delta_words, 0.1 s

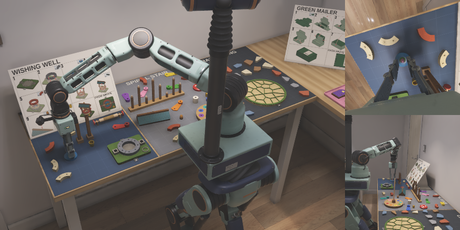R -409 1116 1188, 1 100 0, -49 0 87, 28. Base. Camera 1957, 0 62 78, 100 0 0

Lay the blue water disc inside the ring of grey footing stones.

R left 1 down 7 tipaway 0 close 28 B500500500
